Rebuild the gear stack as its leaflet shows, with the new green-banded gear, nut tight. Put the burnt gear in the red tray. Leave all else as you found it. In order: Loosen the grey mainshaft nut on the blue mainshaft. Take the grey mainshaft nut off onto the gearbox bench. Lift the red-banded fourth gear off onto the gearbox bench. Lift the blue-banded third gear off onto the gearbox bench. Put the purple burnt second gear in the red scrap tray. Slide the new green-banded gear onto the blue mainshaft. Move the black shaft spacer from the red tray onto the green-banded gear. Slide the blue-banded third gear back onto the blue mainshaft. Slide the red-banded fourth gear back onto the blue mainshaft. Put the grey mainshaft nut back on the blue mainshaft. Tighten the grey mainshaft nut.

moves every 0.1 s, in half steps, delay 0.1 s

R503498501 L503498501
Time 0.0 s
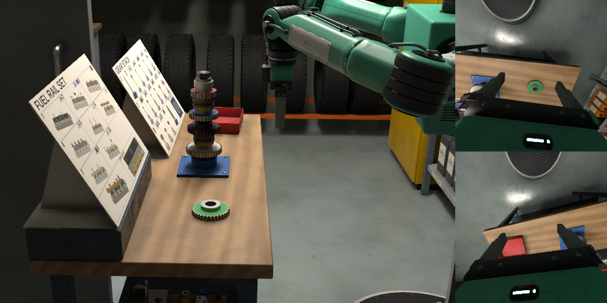C521 R545605686500600500491500400110e575567773 L532610581500600500490500400110e585567505

R501484502500514500500 L501482502500514500500
R499462503500538500500 L502458504500538500500
R494450506500554500500 L498438508500564500500
R489448508500560500488 L492426515500582500460
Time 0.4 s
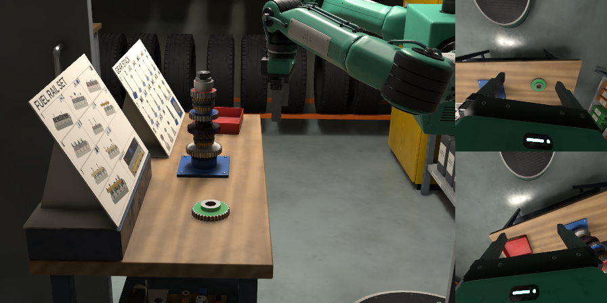C521 R544599687500600500468501405110e575563773 L531602581500600500465500406110e584565506

R482456509500562500500 L485428526500592500460e467472531
R474464511500564500500 L477436537498596501460e460470539
R467474515500564500500 L467448549498596501480e451474549
R461480516500562500500 L461460559500596500500e442482558
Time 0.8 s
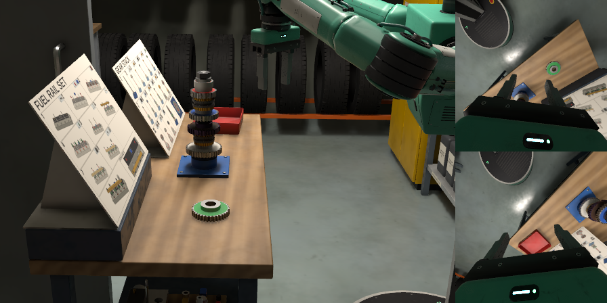C521 R538591689501600500429501430098e576557772 L526589588500600500413500450060e576560514

R453488518499562503500 L452472568500594500500e447470562
R448496521501562502500 L448482573501592502500e445468572
R444502523500564500500 L446484578501592502500e444478577
R441506525500562500500 L445488579501592502500e442488583
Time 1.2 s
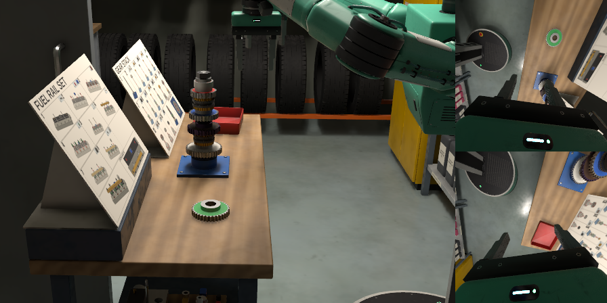C521 R527590692501600500405501470098e575555770 L515585604501600500401501517060e564554528

R439508526501562502500 L445490579501592502500e451480583
R438508524501564502500 L445490579499592503500e456478587
R439508521499564503500 L445492576499592503500e458488588
R440508523501562502500 L445498576501592502500e457502590
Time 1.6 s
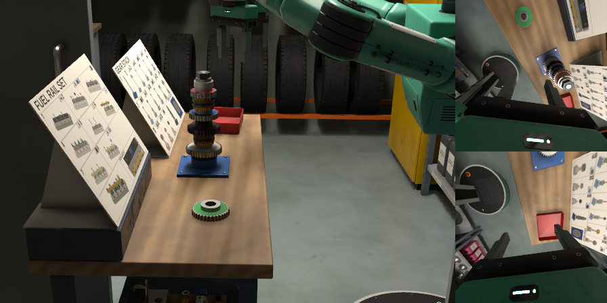C521 R513592697500600500401500516098e573555767 L503583620501600500434501575060e555550546

R440508523500562500500 L445504576501592502500e458510595
R437508522500562500500 L444510577501592502500e463514597
R440510523501560502500 L450512567501582502500e470514588
R443508521501558502500 L459512556501568502500e479514575
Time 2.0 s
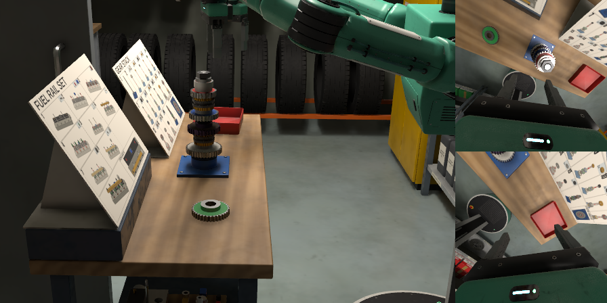C521 R499594702501600500419501558098e570555762 L491585636501600500493500600060e547552565

R462504513501542502500 L477508533501544502500e486510550
L491504514501520502500
R502496499
hold
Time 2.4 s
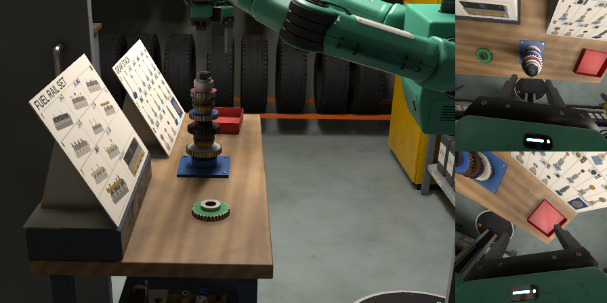C521 R494595704500600500431500572098e568555759 L487586641501600500513500599060e546553571

hold
R500500500500500500500 L502500499
hold
hold
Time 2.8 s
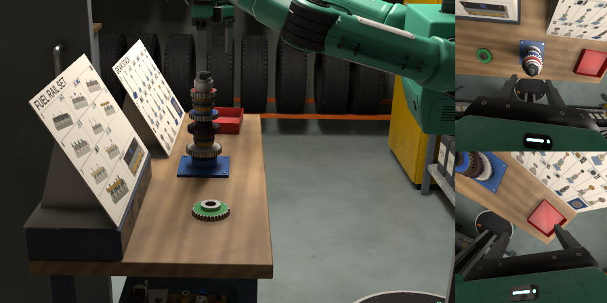C521 R493595704500600500431500572098e568555759 L487586641500600500513500599060e546553570

hold
hold
R504496500
R506494499 L506496499
hold
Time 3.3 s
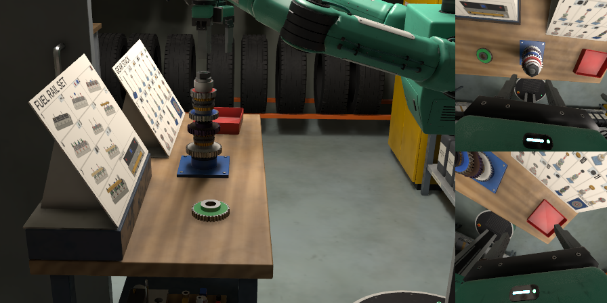C521 R494595704500600500431500572098e568555760 L487586641500600500513500599060e546553570

hold
hold
L502498499
L502500499500500500490
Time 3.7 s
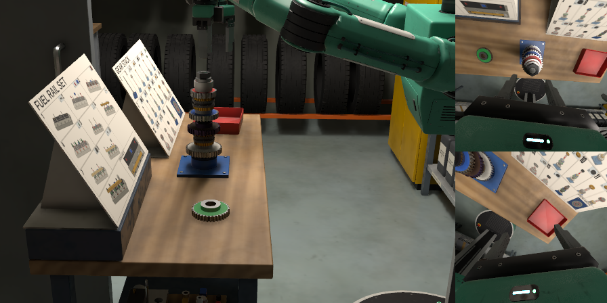C521 R494595704500600500431500572098e568555760 L487586640500600500513500599060e546553570

L500514500500494500500
L498532501500488500500
L496544502500486500500
L497548504500488500500
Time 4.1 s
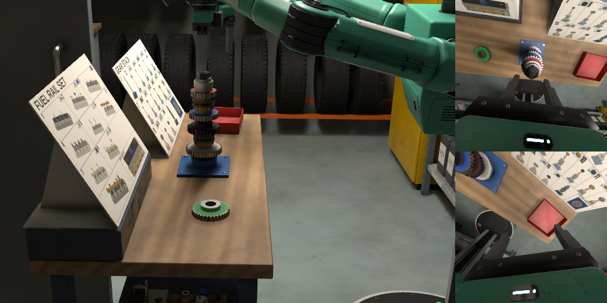C521 R494595704500600500431500572098e568555760 L487592641500600500506500600050e545556570

L499542503500492500500
L500532500
L502520499
L504508498501500502460
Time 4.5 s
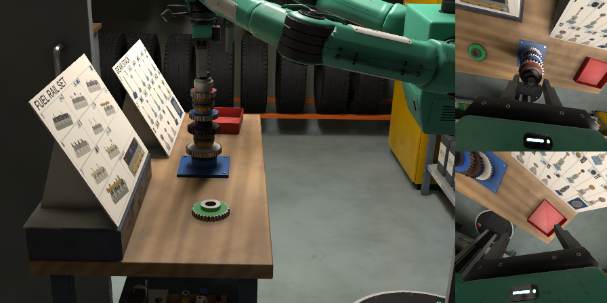C521 R494595704500600500431500572098e568555760 L486599641500600500503500600050e544560569

L504502498500500500460
L504500498500500500462
hold
L504500498500492500500e499496507
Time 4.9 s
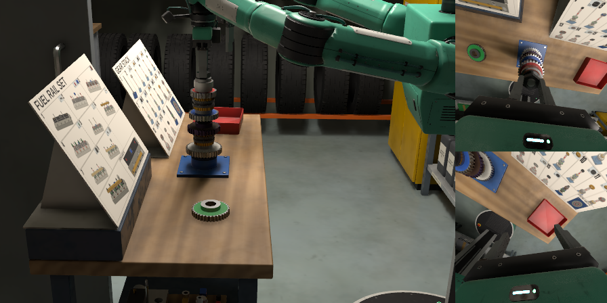C521 R494595704500600500431500572098e568555760 L486600641500600500503500600031e544561569

L504500498500450500500e501490506
L504500498500406500500
L504500498500384500500
L504500498500380500500e499496507
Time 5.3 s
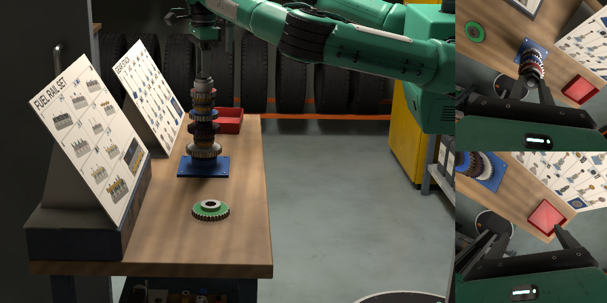C521 R494595704500600500431500572098e568555760 L486600641500600500449500586031e544559569

L504500498500378500500
L504500498500380500500e500492509
L504500498500382500500
L504500498500380500500e501492506
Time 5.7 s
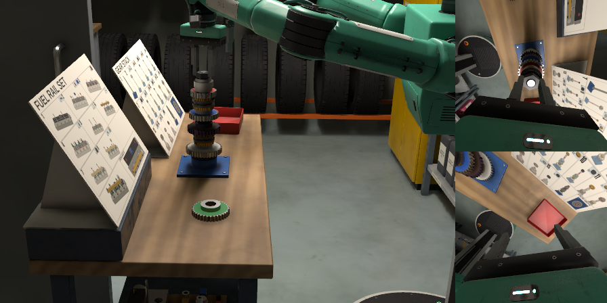C521 R494595704500600500431500572098e568555760 L486600641500600500401500516031e545557569

L504500498500380500500
L504500498500380500500e503490505
L504500498500380500500
L504500498500380500500e502490508
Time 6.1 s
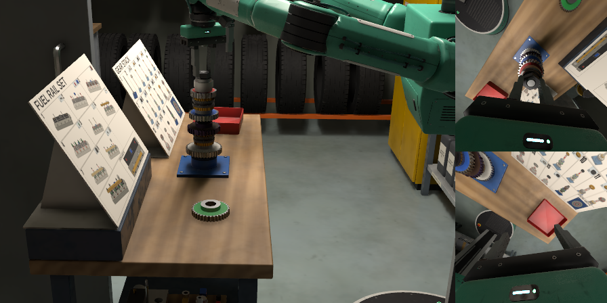C521 R494595704500600500431500572098e568555760 L486600641500600500425500434031e546554569

L504500498500380500500
L504502498500380500500e502490508
L504502498500380500500
L504502498500380500500e501488511
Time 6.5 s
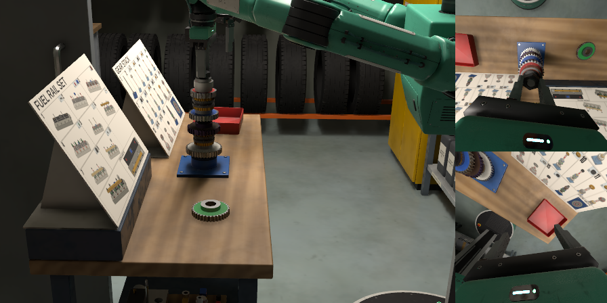C521 R494595704500600500431500572098e568555760 L486600641500600500504500400031e547551569

L504502498500382500500
L504502498500382500500
L504502498500380500500e503488510
L504502498500380500500
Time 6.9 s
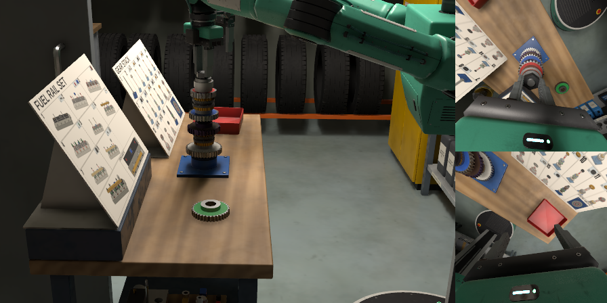C521 R494595704500600500431500572098e568555759 L486600641500600500579500439031e548548570

L504502498500382500500e502486512
L504502498500388500500
L504502498500430500500
L504502498500474500500
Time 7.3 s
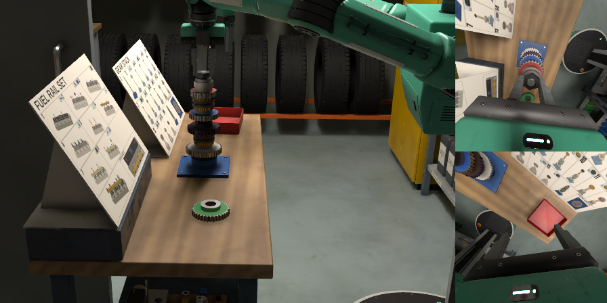C521 R494595704500600500431500572098e568555759 L486599641500600500600500508031e549545571

hold
hold
L504502498500500500517
hold
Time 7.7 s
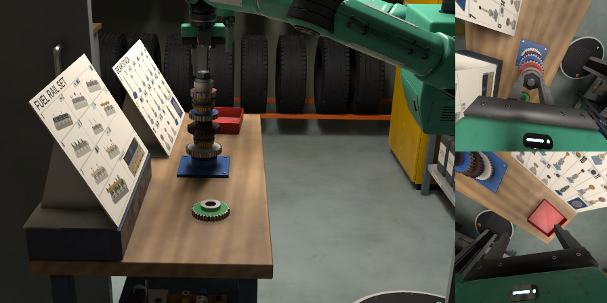C521 R494595704500600500431500572098e568555759 L486600641500600500599500510041e549545571

hold
hold
L503496501500508500500
L503496501500550500500e495508507
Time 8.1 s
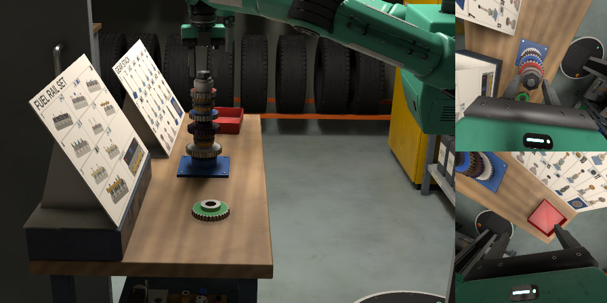C521 R494595704500600500431500572098e568555759 L486600641500600500600500510048e549545571

L502498499500592500500
L504500498500614500500e492520502
L504500498500618500500
L502496499500618500500
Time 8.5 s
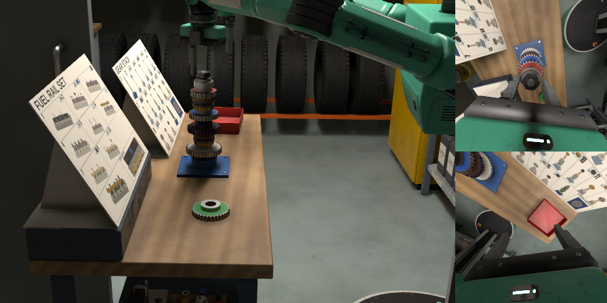C521 R494595704500600500431500572098e568555760 L486600641500600500578500437048e548548570

L502498499500618500500e493520504
L502498499500618500500
L504498500500620500500e495516503
L504498498500620500500
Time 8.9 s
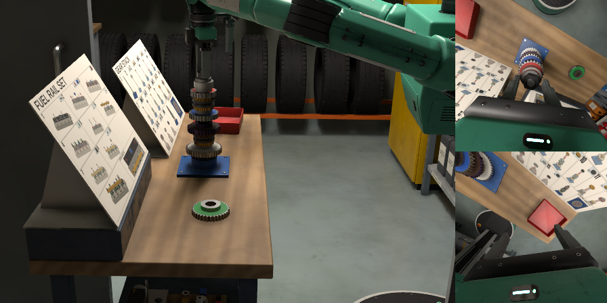C521 R494595704500600500431500572098e568555760 L486600641500600500503500400048e547551569

L502498499500620500500e494516506
L502498499500618500500
L503498501500618500500
L504500500500620500500e496514505
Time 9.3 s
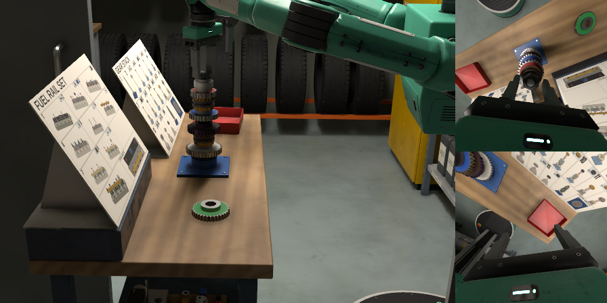C521 R494595704500600500431500572098e568555760 L486600641500600500432500426048e546553569

L502498499500618500500
L504496498500618500500
L504498498500618500500e496514505
L502500499500618500500
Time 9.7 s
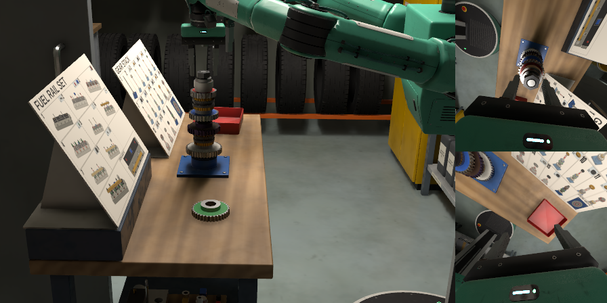C521 R494595704500600500431500572098e568555760 L486600641500600500401500515048e545557569

L502498499500620500500e497510506
L503498501500618500500
L504498498501618502500
L504498498501618502500e496510505
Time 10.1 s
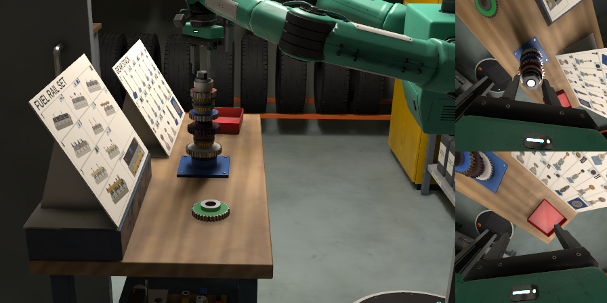C521 R494595704500600500431500572098e568555760 L486600641500600500448500585048e544559569

L502498499500618500500
L502496499500620500500e498506508
L502498499500610500460
L504498498500570500460
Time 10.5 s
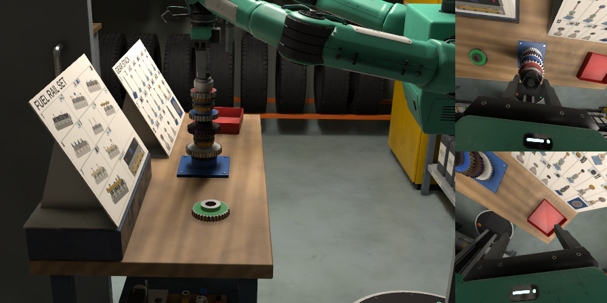C521 R494595704500600500431500572098e568555760 L486600641500600500521500598047e544560569

L504502500500528500462
L504502498
L504502498500492500500
L504502498500450500500
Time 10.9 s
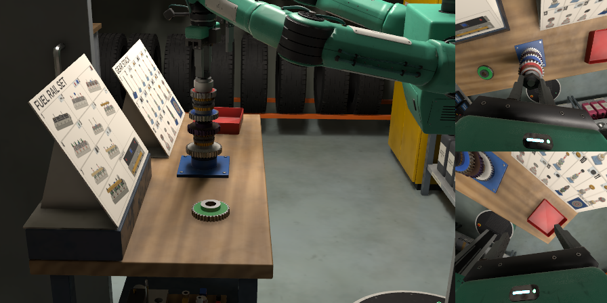C521 R494595704500600500431500572098e568555760 L486599641500600500540500592031e544561569

L504502498500406500500e502494504
L504502498500382500500
L504502498500378500500
L504502498500378500500e499494507
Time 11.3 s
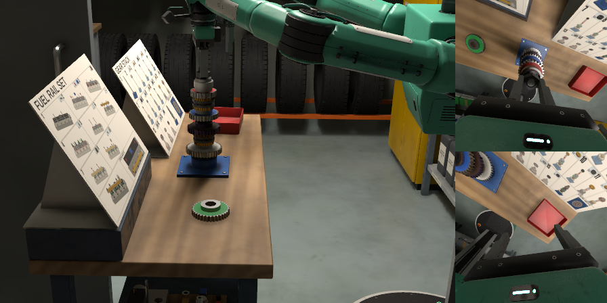C521 R494595704500600500431500572098e568555760 L486599641500600500476500597031e544559569

L504502498500378500500
L504502498500378500500
L504502498500380500500e501492506
L504502498500378500500
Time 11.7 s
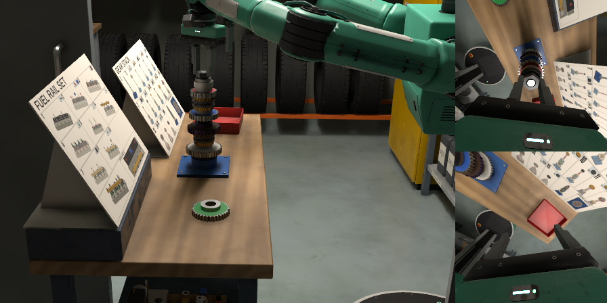C521 R494595704500600500431500572098e568555759 L486599641500600500406500533031e545557569

L504502498500378500500
L504502498500378500500e498492510
L502502499500380500500
L502502499500378500500e502490508
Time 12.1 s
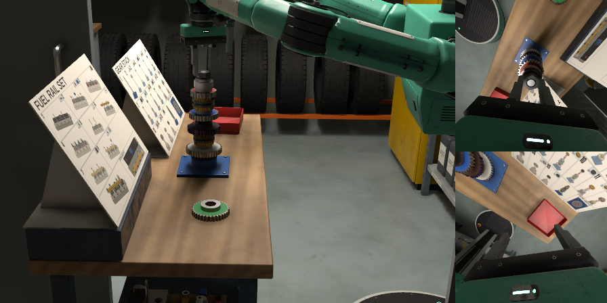C521 R494595704500600500431500572098e568555759 L486599641500600500414500449031e545555569

L502502499500378500500
L502502499500378500500e502490508
L502502499500378500500
L502502499500378500500e504488507
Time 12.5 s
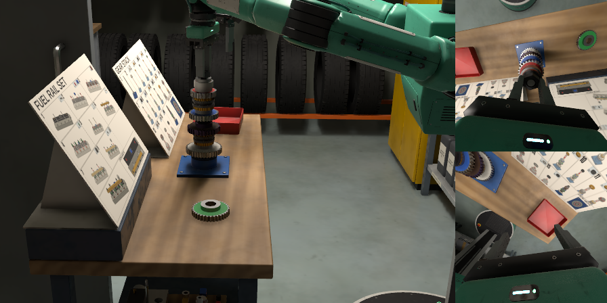C521 R494595704500600500431500572098e568555759 L486599641500600500486500401031e546552570

L502502499500380500500
L504502498500380500500
L504502498500378500500e504488507
L504502498500380500500
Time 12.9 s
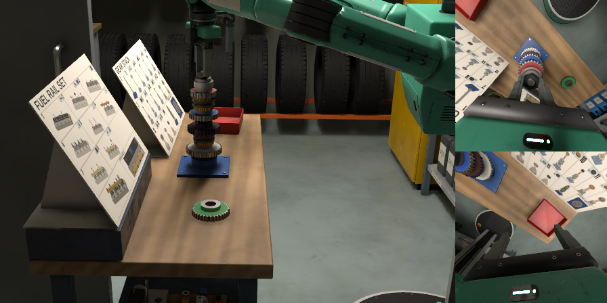C521 R494595704500600500431500572098e568555759 L486599641500600500567500426031e547549570

L504502498500378500500e503486510
L504502498500378500500
L504502498500388500500e504486512
L504502498500428500500
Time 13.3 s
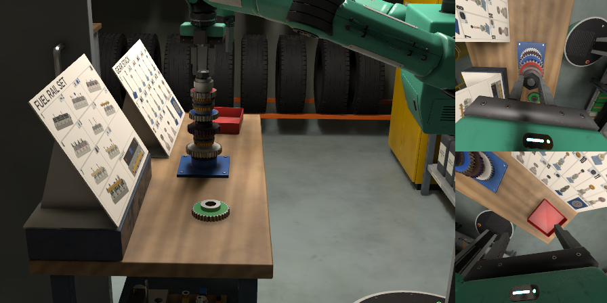C521 R494595704500600500431500572098e568555760 L486599641500600500600500502031e549545571

hold
L504502498500494500500
hold
hold
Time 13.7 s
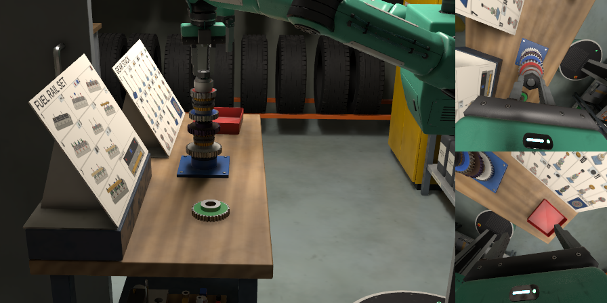C521 R494595704500600500431500572098e568555759 L486599641500600500599500515031e549544571

L504502498500500500517
hold
hold
hold
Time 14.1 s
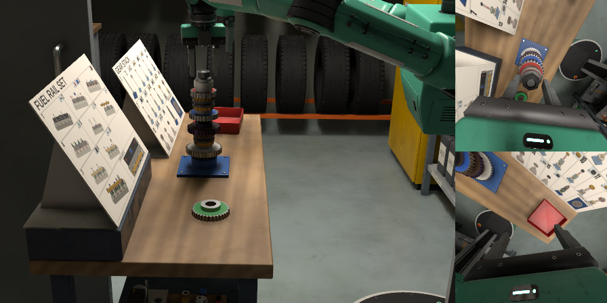C521 R494595704500600500431500572098e568555759 L486600641500600500599500515048e549544571

L502496499500508500500
L502498499500548500500
L503498501500592500500
L504500498500616500500e492520502
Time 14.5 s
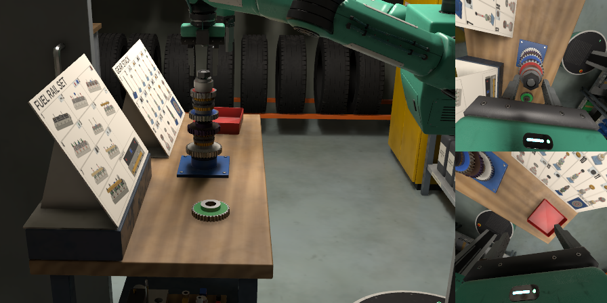C521 R494595704500600500431500572098e568555759 L486599641500600500598500481048e548546571

L504498498500620500500
L504496498500618500500
L502498499500618500500e494520501
L502500499500618500500
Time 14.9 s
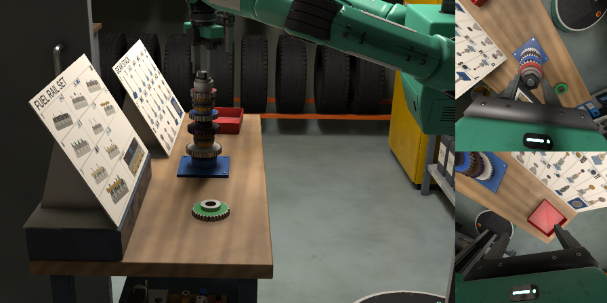C521 R494595704500600500431500572098e568555759 L486599641500600500549500413048e547550570

L503498501500620500500e494516506
L503500501500620500500
L502498499500618500500e494516506
L504498498500618500500
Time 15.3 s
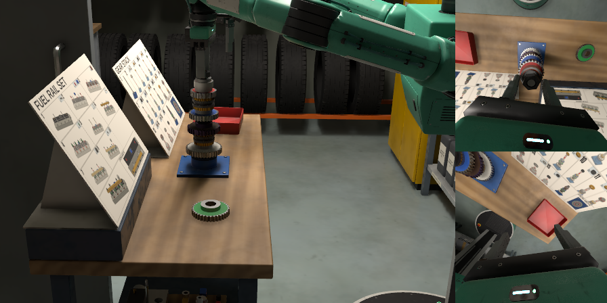C521 R494595704500600500431500572098e568555760 L486600641500600500464500407048e546553569

L504498498500618500500e494514506
L504500498500618500500
L502496499500618500500
L502498499500618500500e495514507
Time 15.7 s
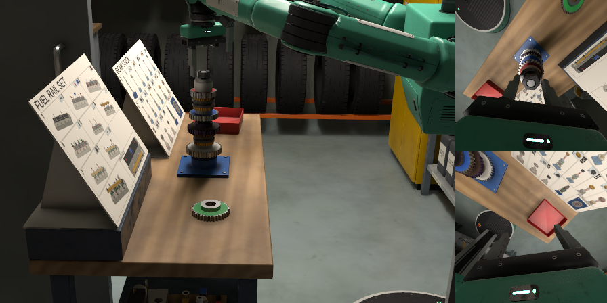C521 R494595704500600500431500572098e568555760 L486599641500600500405500468048e545556569

L503498501500618500500
L504498500501618502500e495510507
L504498498500618500500
L504498498500618500500e497510506
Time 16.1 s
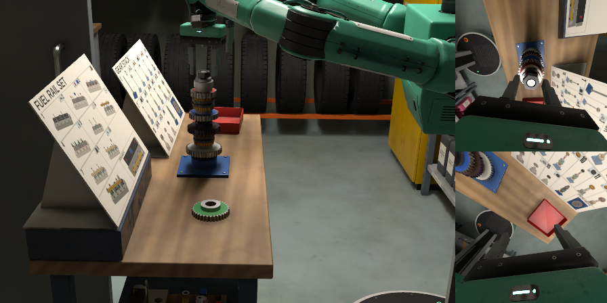C521 R494595704500600500431500572098e568555760 L486599641500600500414500551048e545558569

L502498499500620500500
L502498499501620502500
L502498499501618502500e495510507
L504498498500618500500
